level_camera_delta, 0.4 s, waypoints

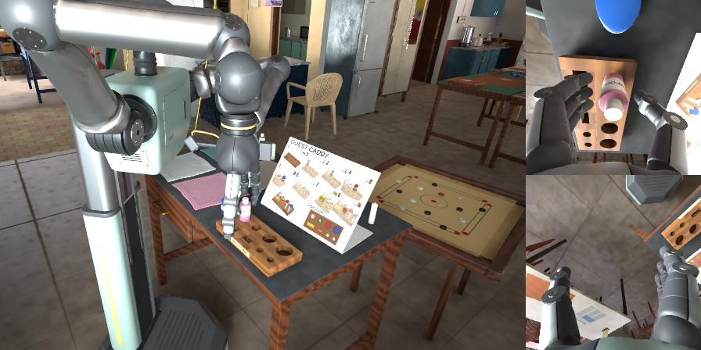R -33 346 561, 0 100 0, 13 0 99, 126, tips 0 -75 145, 23 74 147, 0 74 147, -23 74 147. L -38 675 1099, 1 100 0, 80 0 61, 61, tips 0 40 145, 23 -38 146, 0 -38 147, -23 -38 147. Base. Camera 1565, 2 45 89, 100 -4 0

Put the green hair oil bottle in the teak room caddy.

R500500500500500500500 L506435504500500500499t500500500m500500500r500500500 B500500500
